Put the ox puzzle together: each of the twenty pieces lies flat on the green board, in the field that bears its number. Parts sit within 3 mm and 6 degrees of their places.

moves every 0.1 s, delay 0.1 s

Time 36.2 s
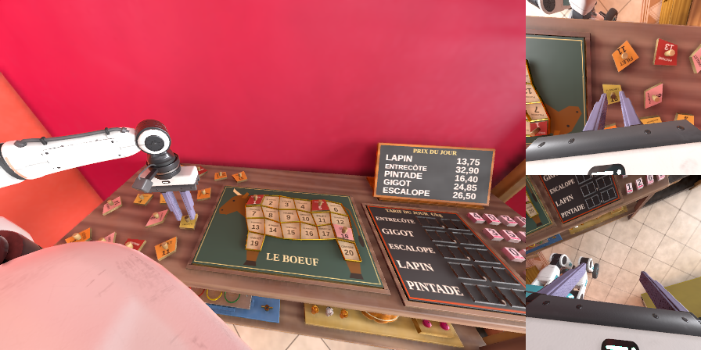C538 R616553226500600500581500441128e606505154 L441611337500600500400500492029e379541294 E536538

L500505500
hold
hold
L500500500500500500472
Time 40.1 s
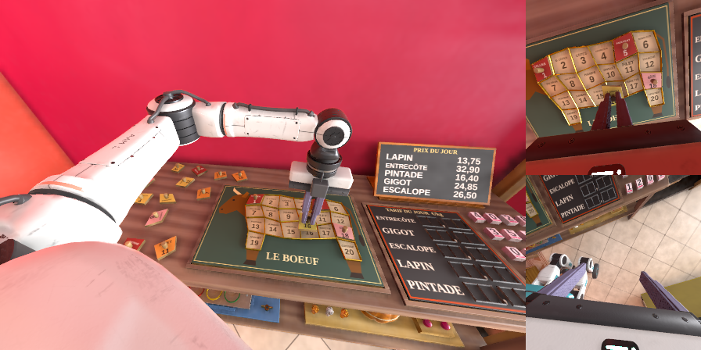C538 R616552226500600500581500442128e606505154 L532602327499600499598500482011e457533336 E536538

L505504500500496500500
hold
hold
hold
L499505500
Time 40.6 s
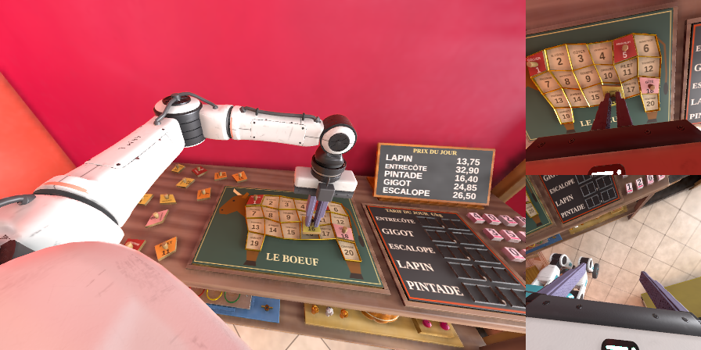C538 R616553226500600500581500441128e606505154 L534605327499600499599501487011e460534336 E536538

L499510499
L500512499
L500510500
L500508500
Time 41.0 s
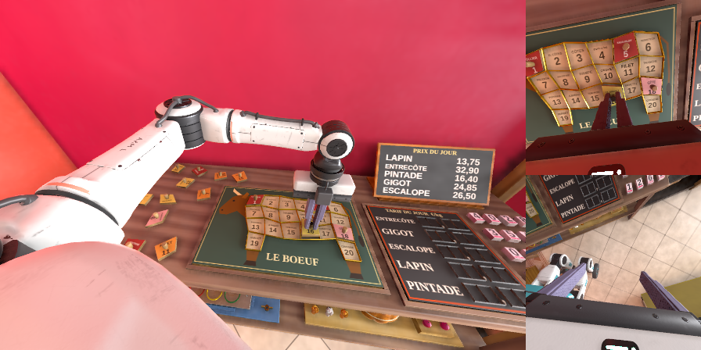C538 R616553226500600500581500441128e606505154 L534607327499600499599501487011e460536336 E536538

L500505500
L500503500
L500501500501500500517
hold
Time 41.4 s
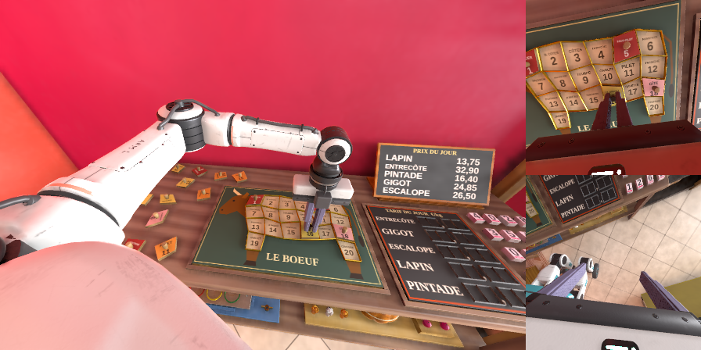C538 R616553226500600500581500441128e606505154 L534610327499600499599501487011e460537336 E536538

L500500500
hold
hold
hold
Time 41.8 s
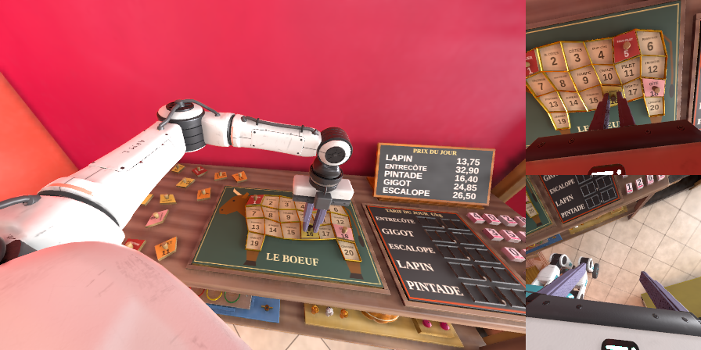C538 R616553226500600500581500441128e606505154 L534610327499600500599501487017e460537336 E536538

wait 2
L500496500
L499491502
L495485506
L489483512
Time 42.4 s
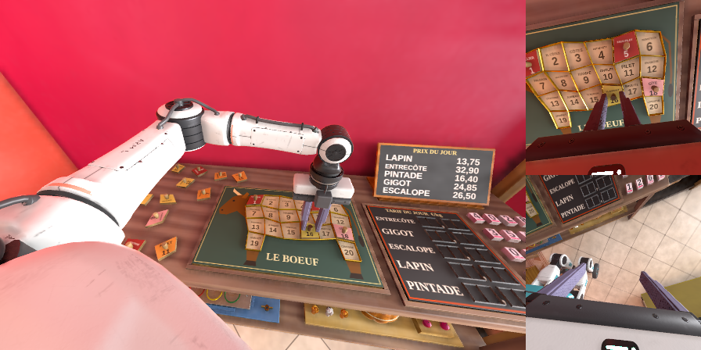C538 R616553226500600500581500441128e606505154 L533609327499600500599501487028e459536336 E536538

L482485521500499499500
L476489528501499499500
L471494534501499500500e471497501
L468499537501498500500e472498500
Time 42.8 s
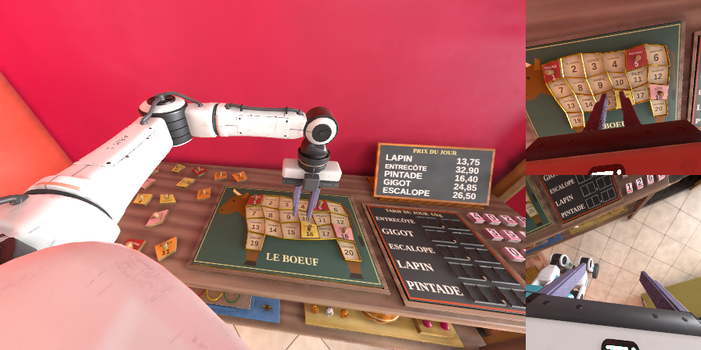C538 R616553226500600500581500441128e606505154 L526602335501600501599500488028e451534336 E536538

L467501538502498500500e470498498
L467501538502499500500
L467500538502499500500
L467500538502498500500
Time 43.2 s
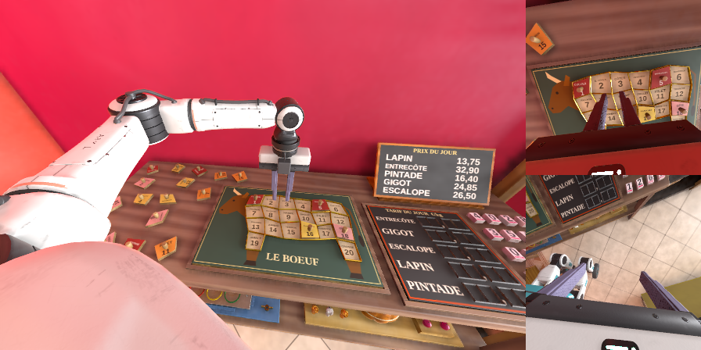C538 R616553226500600500581500441128e606505154 L512602352501600502600500490028e438533336 E536538

L467501538
L468501538502498500500
L468502538
L467504539502499500500e488501497
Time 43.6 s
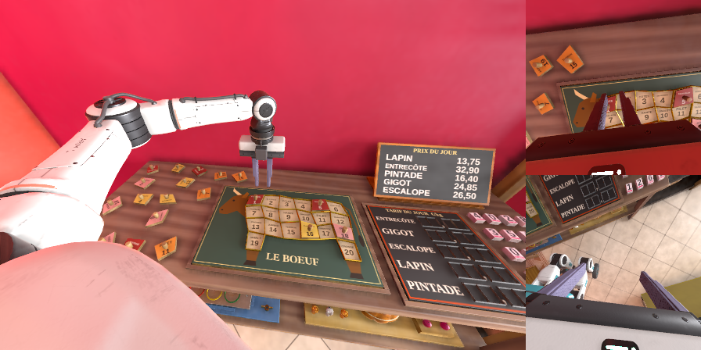C538 R616553226500600500581500441128e606505154 L498602368501600505600499493028e428535334 E536538

L467506538502499500500e490499497
L468508536502498501500
L473509532
L478509527502499500500
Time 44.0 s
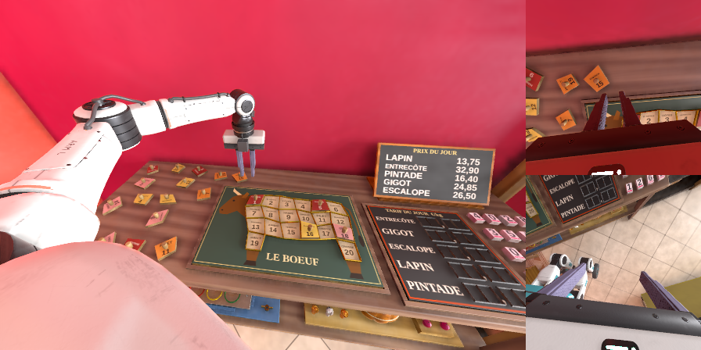C538 R616553226500600500581500441128e606505154 L483604385501600506600499495028e424536333 E536538

L485507518
L491504510
L497502504
hold
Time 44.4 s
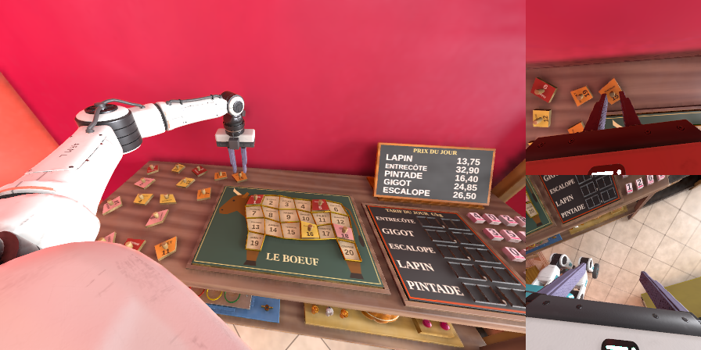C538 R616553226500600500581500441128e606505154 L476608393501600508600499495028e424537333 E536538

L500500500
hold
L500501500
L500504501
L500508501
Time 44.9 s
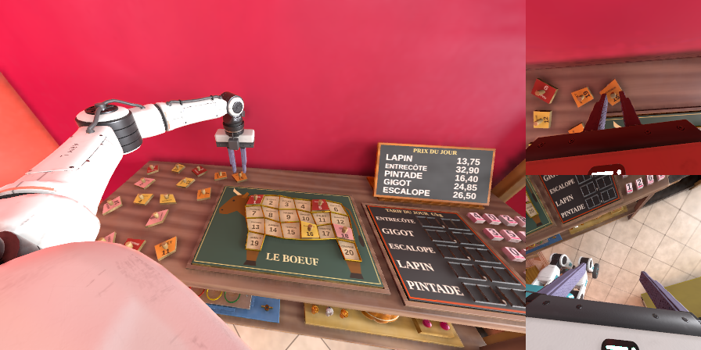C538 R616553226500600500581500441128e606505154 L476608393501600508600500496028e424538333 E536538

L500511501500500501500
L500511501
L500508500
L500504500
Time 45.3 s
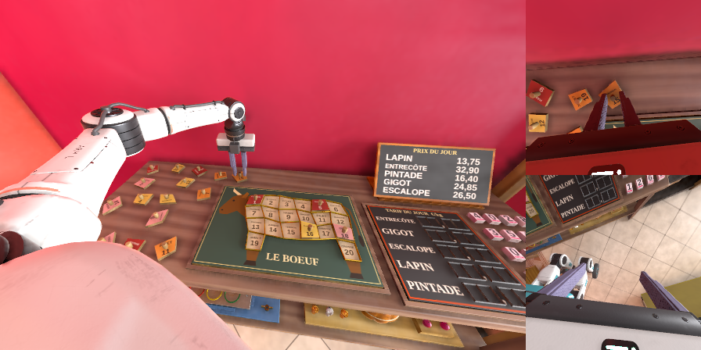C538 R616553226500600500581500441128e606505154 L476613394500600508600500496028e425539333 E536538

hold
hold
L500500500500500500472
hold
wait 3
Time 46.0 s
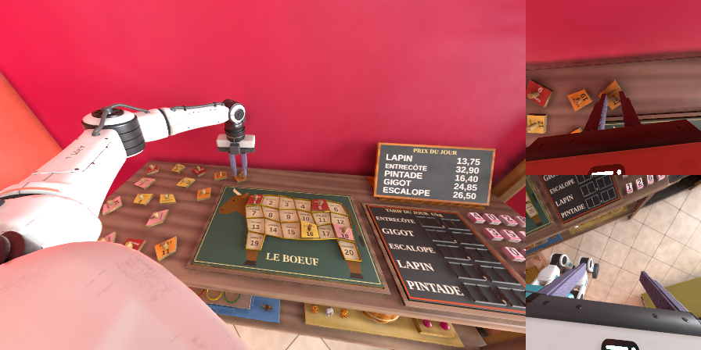C538 R616553226500600500581500441128e606505154 L476613394500600508600500496028e425539333 E536538

hold
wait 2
L500494500
L500487499
L503478495
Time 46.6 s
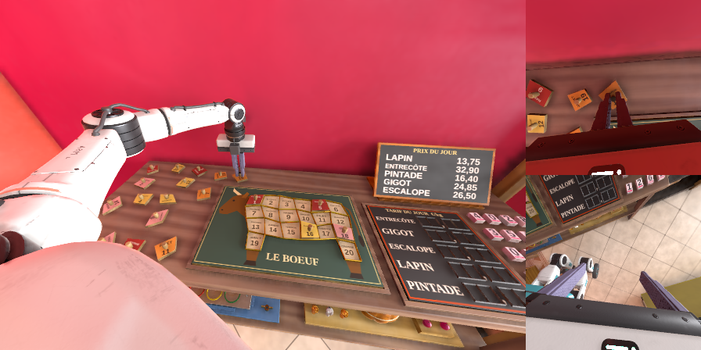C538 R616553226500600500581500441128e606505154 L476612394500600508600500496012e425539333 E536538

L507473490500502500500
L513472481500504500500e496486498
L518475472500506500500
L524483464499508500500
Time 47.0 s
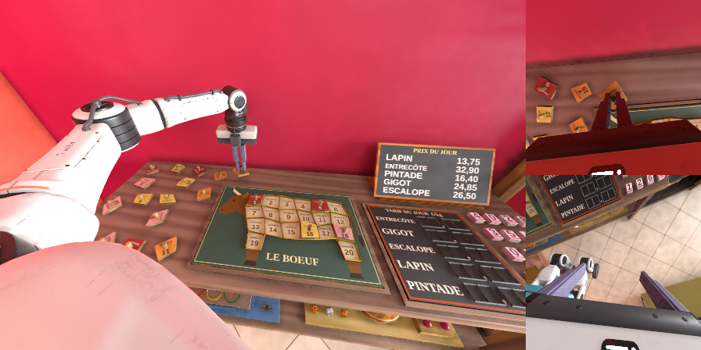C538 R616553226500600500581500441128e606505154 L478603391500600509600500494012e423535332 E536538

L528492458499509500500
L530498456499509500500
L530500455499509500500
L531501455499509500500
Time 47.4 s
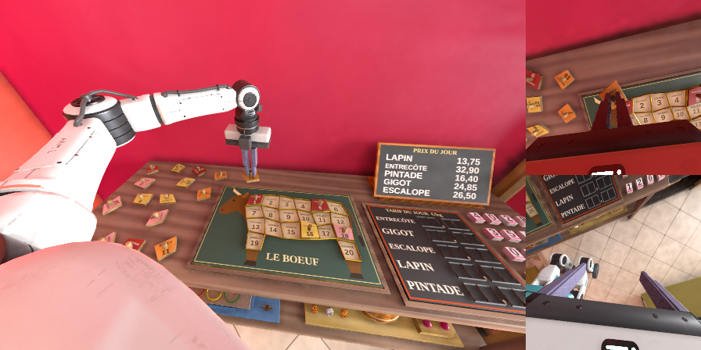C538 R616553226500600500581500441128e606505154 L489597374501600509598501482012e423533332 E536538

L531500455499509500500e514496504
L530501455499509499500e516495504
L530502456499509499500e518495504
L530506456499509500500e523499505
